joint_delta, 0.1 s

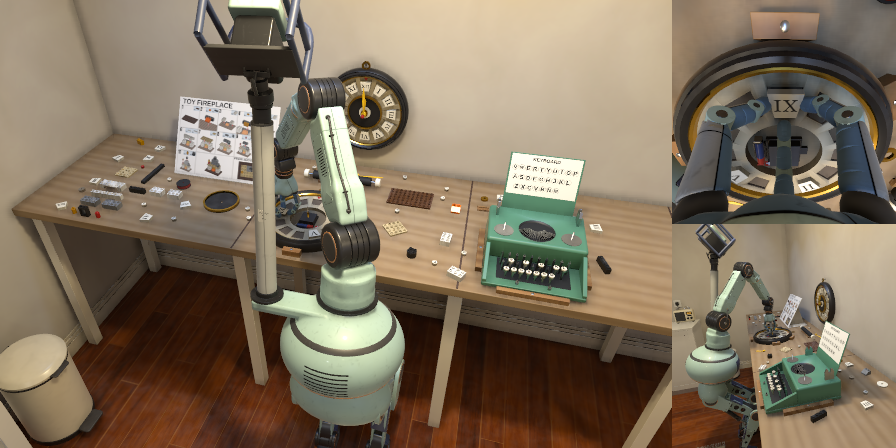R joints -42 25 110 -8 35 77, 323 329 819, 1 7 -100, 87 -49 -3, 30, tips 0 -24 148, 24 15 148, -14 9 144. Torso joints 183. Base. Camera -1026 -259 1858, 77 23 -60, 27 -96 -2

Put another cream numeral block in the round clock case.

R498501499492502508502t500498500i502502500m498501500 B500500500
